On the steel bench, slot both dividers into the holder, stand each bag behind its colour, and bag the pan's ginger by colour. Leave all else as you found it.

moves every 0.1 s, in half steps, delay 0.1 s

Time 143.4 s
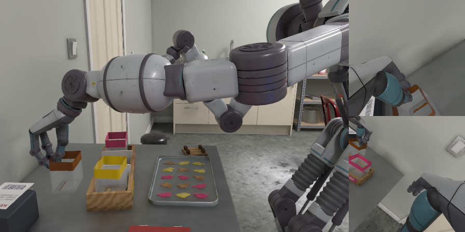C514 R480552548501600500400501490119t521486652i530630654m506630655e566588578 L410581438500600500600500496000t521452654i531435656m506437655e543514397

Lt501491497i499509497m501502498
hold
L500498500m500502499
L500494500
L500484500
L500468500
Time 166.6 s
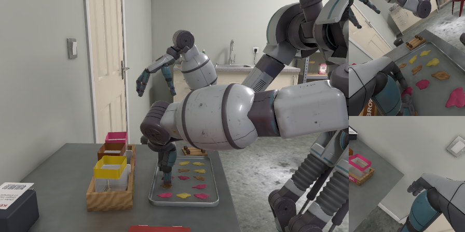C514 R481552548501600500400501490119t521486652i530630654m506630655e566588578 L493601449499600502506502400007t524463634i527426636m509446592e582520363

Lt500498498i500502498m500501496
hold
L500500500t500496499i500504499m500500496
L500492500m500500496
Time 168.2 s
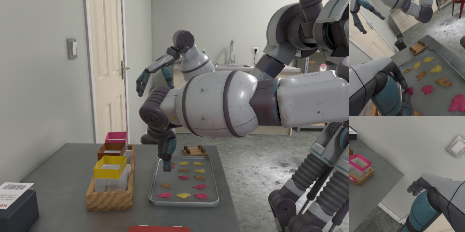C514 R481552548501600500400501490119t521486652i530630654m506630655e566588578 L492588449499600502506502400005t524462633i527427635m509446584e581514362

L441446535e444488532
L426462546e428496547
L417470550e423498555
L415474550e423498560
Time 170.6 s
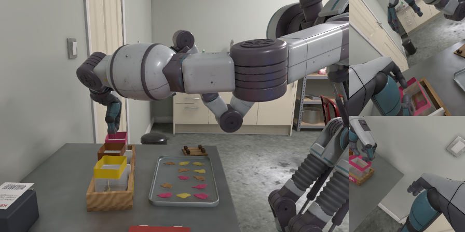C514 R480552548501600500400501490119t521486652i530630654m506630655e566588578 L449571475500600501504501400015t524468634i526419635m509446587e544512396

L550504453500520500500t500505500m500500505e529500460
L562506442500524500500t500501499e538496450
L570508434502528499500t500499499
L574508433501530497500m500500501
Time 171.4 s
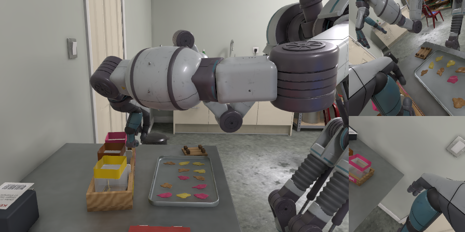C514 R480552548501600500400501490119t521486652i530630654m506630655e566588578 L475575451499600502468502405021t524471633i526413635m509446593e562513376

L561548442499532498500e531510476
L550568453499528498500e523520486
L533578471498520496500e513526499
L517574484499510498500e505528507
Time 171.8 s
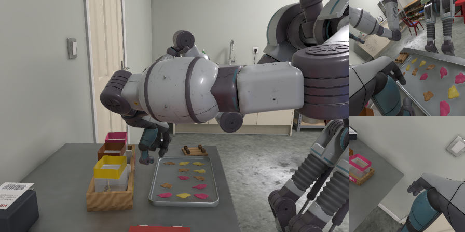C514 R481552548501600500400501490119t521486652i530630654m506630655e566588578 L487588439500600502448502415021t524471633i526413635m509446593e568517372

L508556494e500520506
L503534497
L500514500
hold
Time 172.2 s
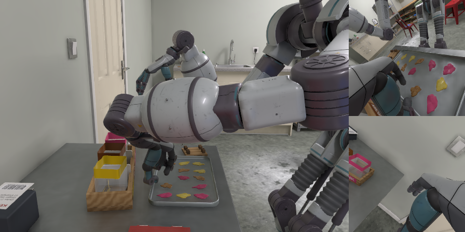C514 R480552548501600500400501490119t521486652i530630654m506630655e566588578 L488597438501600502447502415021t524471633i526413635m509446593e568520373

hold
hold
L509512496t500497500i500504500
L518522492t500495500i500505500
L517524493i500505500
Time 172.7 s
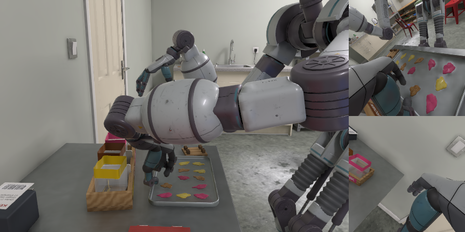C514 R480552548501600500400501490119t521486652i530630654m506630655e566588578 L490599437501600502447502415017t524469633i526416635m509446593e569521372

L509516496t500497500i501505500
L504512498t500498500i501505500
Lt500498500i501505500
Lt499498500i500505500
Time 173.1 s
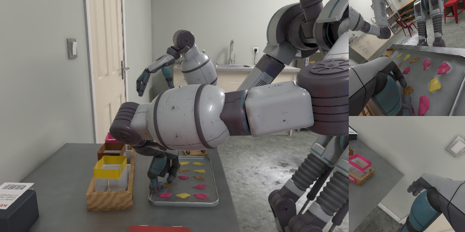C514 R481552548501600500400501490119t521486652i530630654m506630655e566588578 L491601436501600501447502415010t525465633i527422635m509446593e570522372

Lt499497500i500505500
Lt500500499i500501500
Lt500498499i500502499m500500497
Lm500501496
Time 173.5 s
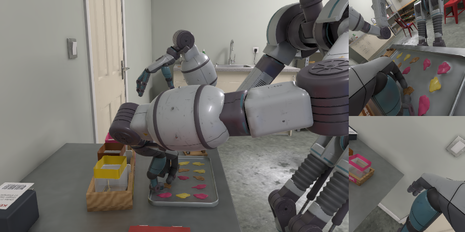C514 R481552548501600500400501490119t521486652i530630654m506630655e566588578 L491601436501600502447502415009t524465633i526424635m509446593e570522372

Lt500496499i500503499m500500496
Lm500500496
Li500504499m500500496
L498494501m500500496
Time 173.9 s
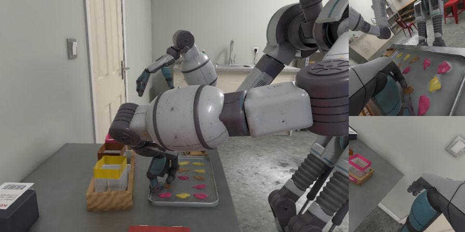C514 R481552548501600500400501490119t521486652i530630654m506630655e566588578 L491601436501600502447502415008t524464633i527424635m509446586e570522372

L498482501
L498460501m500500497
L500446500i500502499m500499498
L500462500m500499500
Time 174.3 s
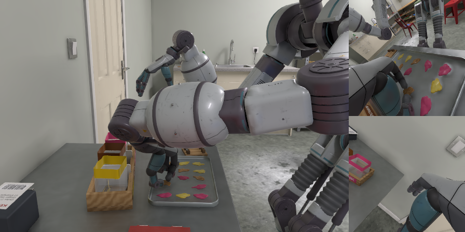C514 R480552548501600500400501490119t521486652i530630654m506630655e566588578 L491595436501600502447502415008t524464633i527425635m509446583e570519371

L501486502m500500502
L500500500t500498499
hold
hold
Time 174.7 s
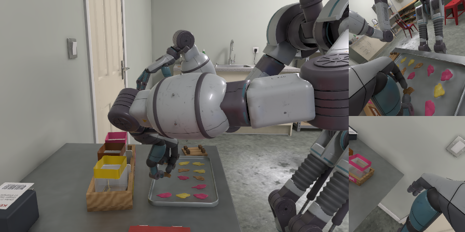C514 R480552548501600500400501490119t521486652i530630654m506630655e566588578 L491592437501600502447502415007t524463633i527425635m509446584e571519370

hold
L496470502e495480498
L489440505
L467424509
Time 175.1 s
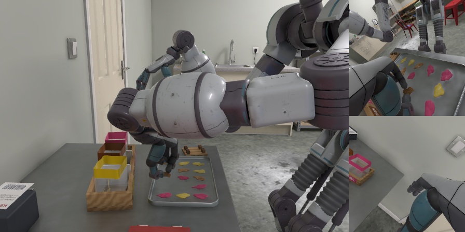C514 R480551548501600500400501490119t521486652i530630654m506630655e566588578 L490586437500600502447502415007t524463633i527425635m509446584e570515370

L449432517
L424444525e437480546
L410462528e424482562
L402478530e420486574
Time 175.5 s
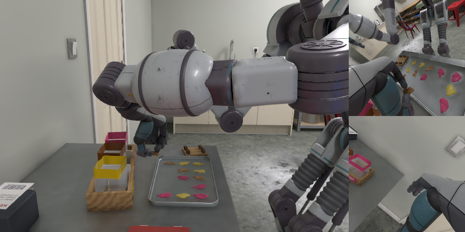C514 R481552548501600500400501490119t521486652i530630654m506630655e566588578 L478574441501600502447502415007t524463633i527425635m509446584e558512379

L402486530
L406494530498500501500
L412498528t501497499i501503499
L435504520t501496499i501504499m500500499
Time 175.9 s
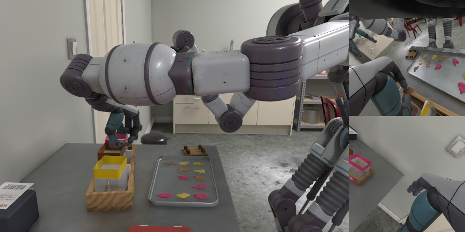C514 R480552548501600500400501490119t521486652i530630654m506630655e566588578 L457571447502600502447503416007t524463633i527425635m509446584e541510399

L464510513m500499498
L486510503
Lm500500498
Lt500497500i500503499m500501500
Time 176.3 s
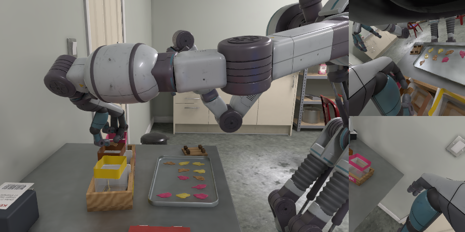C514 R481552548501600500400501490119t521486652i530630654m506630655e566588578 L450572449501600502447502415007t525463633i527426636m509445582e538511405

Lt500497499m500500501
Lm500500502
Lm500500502
Lt500499499i500501499m500500501
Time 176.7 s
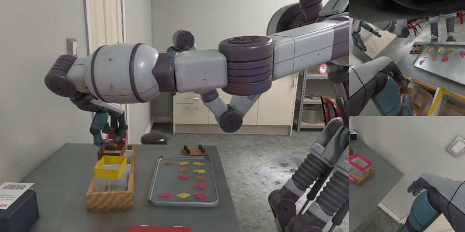C514 R480552548501600500400501490119t521486652i530630654m506630655e566588578 L450573449501600502447502415007t524463634i527426636m509445584e538511405

L500498500t500500501i500501500m500500499
Lt500501500i500499500
L498496501t500501500
L500496500t500502500i500498500
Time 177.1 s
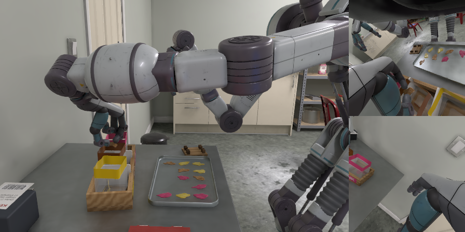C514 R481552548501600500400501490119t521486652i530630654m506630655e566588578 L450572449501600502447502415008t524464634i527426636m509445583e538510405

L500494500t500503500i499495500m500500502
L510494498500498500500t500505500i499492500m500501506
L530494499500494500500t500508501i499490499m500500507e526496457
L555500497500488500500t500506499i499492499m500500506e550502427
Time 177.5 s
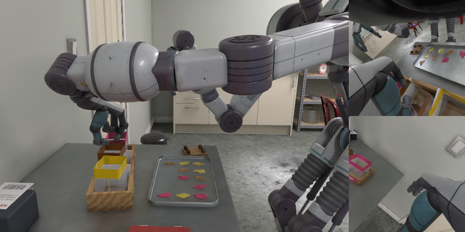C514 R480552548501600500400501490119t521486652i530630654m506630655e566588578 L452571449501600501448502415015t524468634i526419636m509446587e540510400

L581510497500482500500t500502499m500500504e572514407
L597520494502476499500e588520399
L602526497502474499500e594518403
L602528497502474499500e597512410
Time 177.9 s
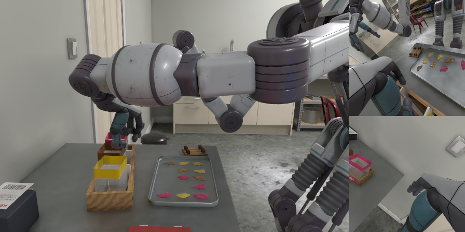C514 R481552548501600500400501490119t521486652i530630654m506630655e566588578 L469574448500600500461500408022t524472633i525412635m509446592e557513380

L601530497504476498500e595510422
L599536498504476498500e593510431
L596546497502474499500e588512442
L583560496502476499500e579514455
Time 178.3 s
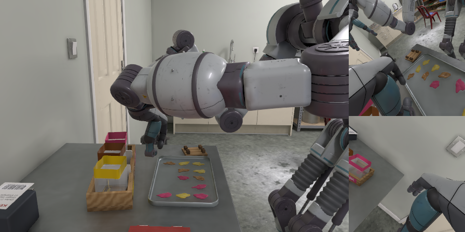C514 R481552548501600500400501490119t521486652i530630654m506630655e566588578 L493583448500600500481500402022t524471633i525412635m509446592e576514365

L559570497502482499500e561516468
L537566500502488499500e535520485
L517548499e516516496
L504524500
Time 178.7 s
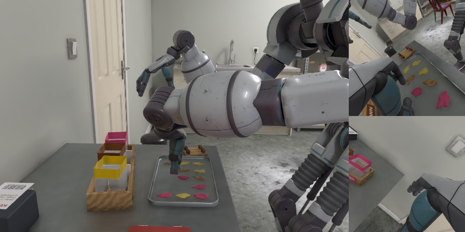C514 R481552548501600500400501490119t521486652i530630654m506630655e566588578 L501595447500600501490501400022t524471633i525412635m509446592e585518361

L501512502502500499500
L500502500
hold
hold
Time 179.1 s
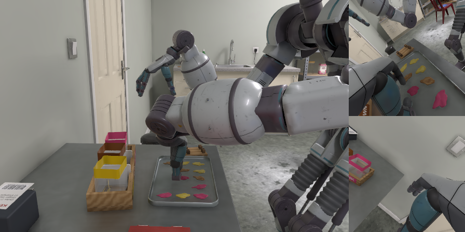C514 R481552548501600500400501490119t521486652i530630654m506630655e566588578 L501597447500600502490502400022t524471633i525412635m509446592e585518361

L512510504t500497500i501503500
L521522504t500495500i501505500
L520524502
L511518500i500505500
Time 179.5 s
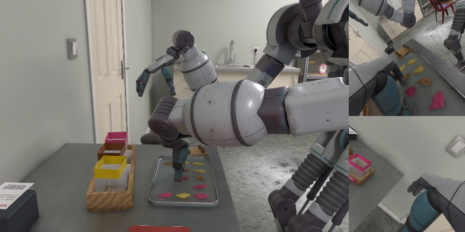C514 R481552548501600500400501490119t521486652i530630654m506630655e566588578 L505600448500600502490502400016t524467633i526417635m509446592e587520361

Li500504500
Lt499499500i500504500
Lt500497500i501504500
Lt500496500i501504500
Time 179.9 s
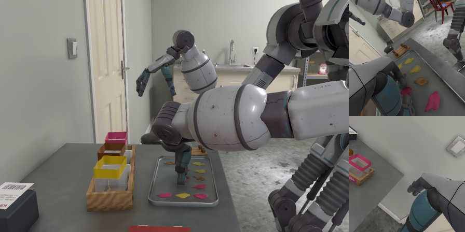C514 R480552548501600500400501490119t521486652i530630654m506630655e566588578 L505601448500600502490502400011t524465633i526422635m509446592e587520361

Lt500496500i500504500
Lt500497500i500504500
Lt500500499i500501499
L500502500t500498498i500502498m500500497
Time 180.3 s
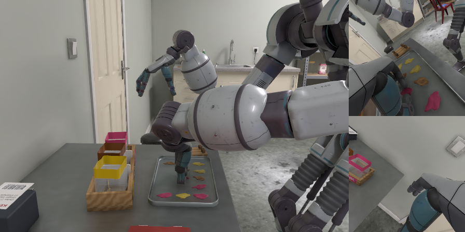C514 R481552548501600500400501490119t521486652i530630654m506630655e566588578 L505601448500600502490502400007t524463634i526424636m509446592e587520361

Lm500501496
L500500500t501497499i501503499m500500496
L500490500m500500496
L500480500m500500496
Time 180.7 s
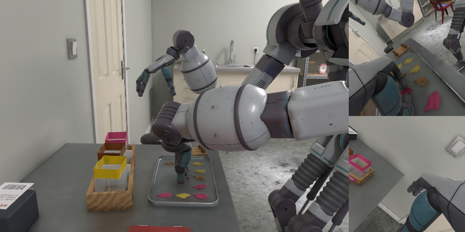C514 R480552548501600500400501490119t521486652i530630654m506630655e566588578 L505601448500600502490502400007t524463633i527425634m509446588e587520360

L498460501t500497499m500500496
L500448500m500500496e501476493
L500462500
Lt500497499i500503499m500499498
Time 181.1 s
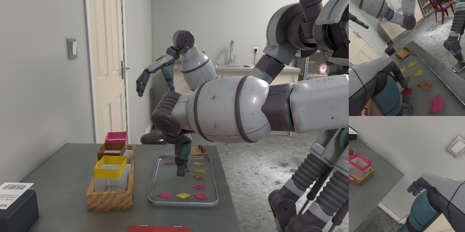C514 R481552548501600500400501490119t521486652i530630654m506630655e566588578 L505592448500600502490502400006t524463633i527425634m509446582e588516359

hold
hold
L482474508
L462450518
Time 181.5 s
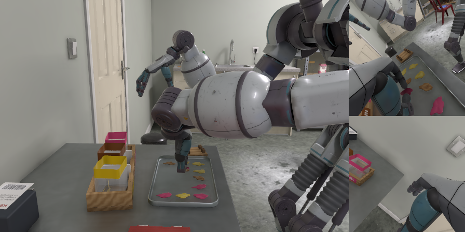C514 R480552548501600500400501490119t521486652i530630654m506630655e566588578 L505592448501600502490502400007t524463633i527426634m509445581e587516360

L436448533
L414464544e421498545
L403470549e413496556
L401468548e416494559
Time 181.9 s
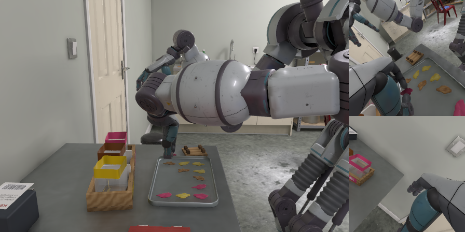C514 R481552548501600500400501490119t521486652i530630654m506630655e566588578 L487581457501600502490502401006t524463633i527426634m509445581e572515369

L402466547
L405468548
L403466549
L403470549e424484577
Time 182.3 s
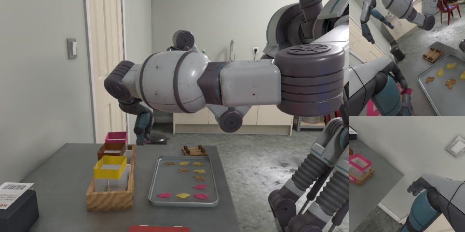C514 R481552548501600500400501490119t521486652i530630654m506630655e566588578 L466574467501600502490502401006t524463633i527426634m509445581e554515384

L403472549e426480583
L410480544e435486583
L441502529
L473520513
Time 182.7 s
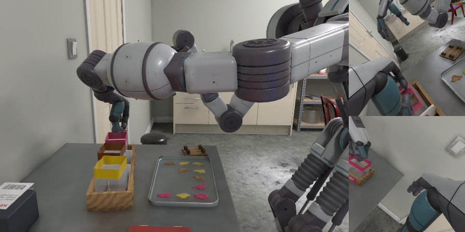C514 R480552548501600500400501490119t521486652i530630654m506630655e566588578 L449570476501600502490502401006t524463633i527426634m509445581e540512401

L494518500
hold
hold
L501502502
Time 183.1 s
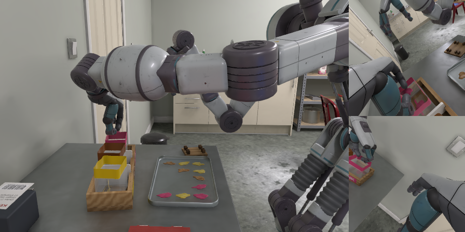C514 R481552547501600500400501490119t521486652i530630654m506630655e566588578 L448572476501600502490502401006t524463633i527426634m509445581e540513402

hold
hold
Lt500498500i500501500
L499498498t500501500i500501500
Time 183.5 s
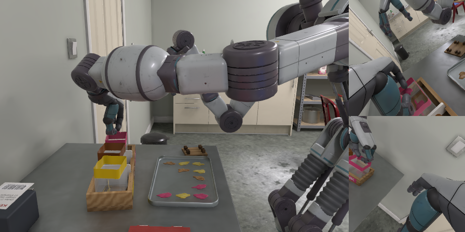C514 R480552548501600500400501490119t521486652i530630654m506630655e566588578 L448572477500600502490502400006t524462633i527426635m509445581e540513402

L500496500i500499500
L500496500
L500494500t500501500i500497500m500500501
L504492498t500505500i499493500m500501505
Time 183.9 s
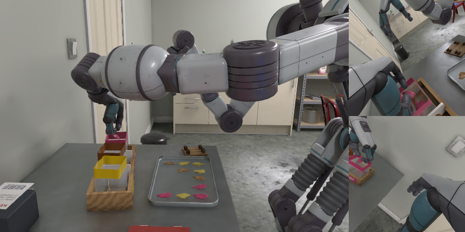C514 R480552548501600500400501490119t521486652i530630654m506630655e566588578 L448572477500600502490502400008t524463633i527425635m509445582e540513402

L521492493500498500500t500508501i498490500m500500507
L542498487500494500500t500505500m500500508
L569510478500490500500m500500506e553504428
L590522472500488500500e571506415
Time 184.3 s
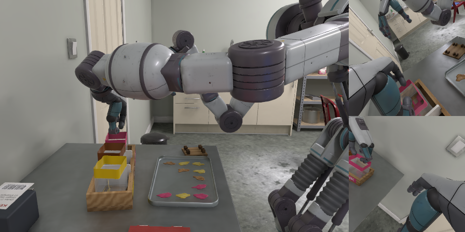C514 R480552548501600500400501490119t521486652i530630654m506630655e566588578 L454571475500600501493501400019t524470633i525415635m509446590e547513392

L601530467502488499500m500500502e581510413
L604532468502488499500e585510417
L604534468502486499500e585508424
L602534469502486499500e586504430
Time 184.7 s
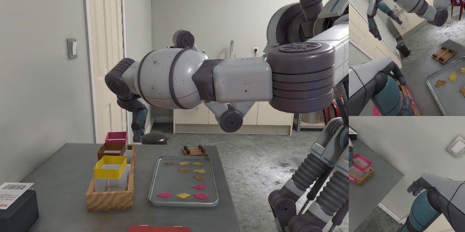C514 R481552548501600500400501490119t521486652i530630654m506630655e566588578 L478578467499600501504501400019t524470633i525415635m509446593e564514374

L602536469501488497500e586502436
L596540471501488497500e581502445
L581556475502488499500e569508458
L560568482502490499500
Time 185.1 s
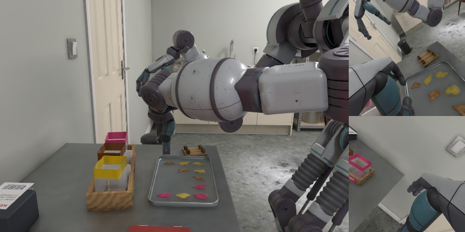C514 R481552548501600500400501490119t521486652i530630654m506630655e566588578 L496586461499600501513501401019t524470633i525415635m509446593e582515362

L532558489
L509538496
L500518500500500500500
L501506502
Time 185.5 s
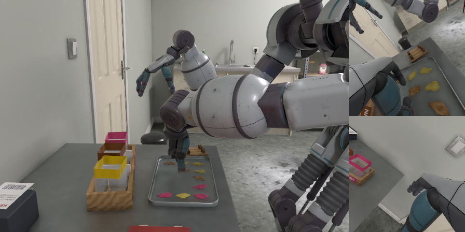C514 R480552548501600500400501490119t521486652i530630654m506630655e566588578 L502597459500600502516502401019t524470633i525415635m509446593e585518361

hold
hold
L511510506t500499500i500501500
L520522511t500495500i500504500
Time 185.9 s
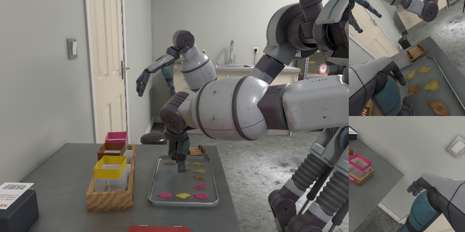C514 R481552548501600500400501490119t521486652i530630654m506630655e566588578 L502597460499600502516502401019t524470633i525415635m509446593e586518361

L519524509
L510516504i500504500
L504510500t500498500i500504500
Li500504500
